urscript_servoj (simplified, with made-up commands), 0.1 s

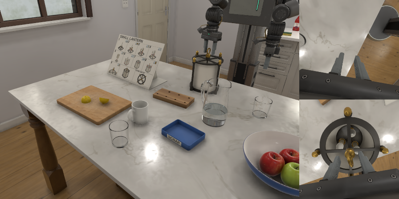R joints 109 -6 -128 78 -54 26 8, 566 -18 235, 0 0 -100, -20 -98 0, 47. L joints 101 40 -120 118 -66 -2 -97, 448 282 182, -1 0 -100, -99 -13 1, 28. Torso joints 932. Base. Camera 1782 543 622, -67 -57 -48, -65 76 0
right: servoj([1.9050, -0.1063, -2.2395, 1.3619, -0.9368, 0.4605, 0.1396])
right: rq_move(145)
left: servoj([1.7714, 0.6961, -2.0970, 2.0663, -1.1488, -0.0373, -1.6963])
left: rq_move(190)
set_torso([0.932])
set_base([0.000, 0.000, 0.0000])

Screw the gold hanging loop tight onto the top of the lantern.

right: servoj([1.9132, -0.1086, -2.2522, 1.3665, -0.9200, 0.4675, -0.3489])
left: servoj([1.7740, 0.6965, -2.0962, 2.0676, -1.1504, -0.0350, -1.6951])
set_torso([0.931])
set_base([0.000, 0.000, 0.0002])
